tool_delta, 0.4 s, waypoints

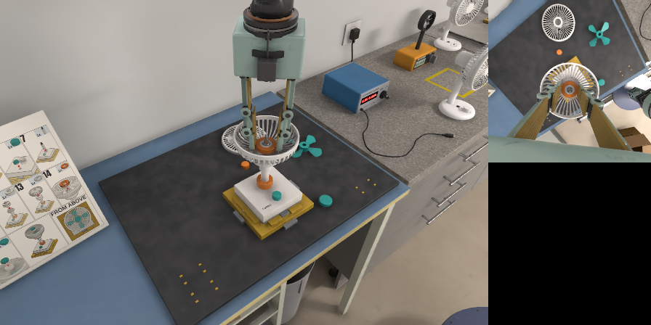R 39 473 571, 0 100 0, 99 0 -13, 44. Camera 689, -1 69 72, 100 2 0

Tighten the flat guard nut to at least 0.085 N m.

R500500500500500577496
